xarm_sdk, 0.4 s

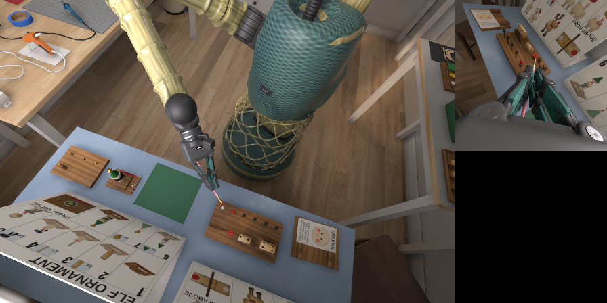R 666 121 112, 27 75 -60, 95 -31 3, 5. Base. Camera 825 258 734, -39 -24 -89, -66 75 8
arm.set_servo_cartesian([665.9, 121.3, 111.8, 177.1, -53.1, 74.1])
arm.set_gripper_position(37)
base.move(0.0, 0.0, 0.0)

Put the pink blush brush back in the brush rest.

arm.set_servo_cartesian([645.1, 221.0, 116.0, 176.8, -51.7, 85.6])
arm.set_gripper_position(0)
